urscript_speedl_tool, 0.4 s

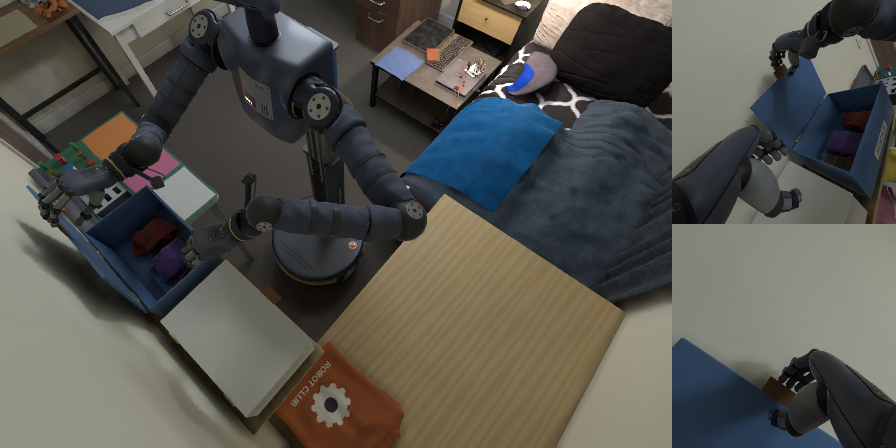R -609 680 349, -57 53 -63, -35 -85 -40, 36, tips 15 21 125, 21 72 125, 4 72 125, -12 73 121, -28 75 109. L -318 771 309, -30 95 -6, 93 31 20, 50, tips 15 -14 124, 21 -79 126, 4 -79 125, -12 -80 121, -27 -82 109. Base. Camera 1310, -3 90 44, 100 3 0

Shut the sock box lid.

speedl(in_tool([0.001, -0.009, -0.013, 0.00, 0.00, 0.00]), a=5) # right
rq_move(163) # right
set_thumb([0.000, 0.000, 0.000]) # right
set_index([0.000, 0.000, 0.000]) # right
set_middle([0.000, 0.000, 0.000]) # right
set_ring([0.000, -0.005, 0.000]) # right
set_little([0.000, -0.004, 0.000]) # right
speedl(in_tool([0.000, 0.000, 0.000, 0.00, 0.00, 0.00]), a=5) # left
rq_move(122) # left
set_thumb([0.000, 0.000, 0.000]) # left
set_index([0.000, 0.000, 0.000]) # left
set_middle([0.000, 0.000, 0.000]) # left
set_ring([0.000, 0.000, 0.000]) # left
set_little([0.000, 0.000, 0.000]) # left
set_base([0.000, 0.000, 0.000])
